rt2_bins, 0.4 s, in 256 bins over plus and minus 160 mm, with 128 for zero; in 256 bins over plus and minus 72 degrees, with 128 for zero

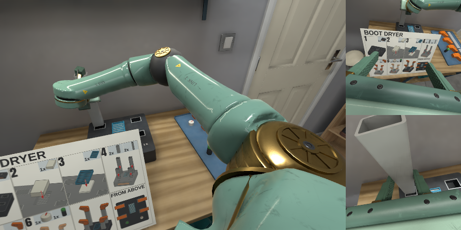R 706 -376 228, 64 -54 -55, -64 -77 0, 43. L 398 38 365, 45 -69 -57, -83 -56 3, 110. Base. Head -58 36. Camera 116 -75 561, 42 -69 -59, -85 -52 0

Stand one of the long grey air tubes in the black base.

0 128 128 124 129 131 128 178 128 128 128 128 128 128 0 128 128 128 128 128
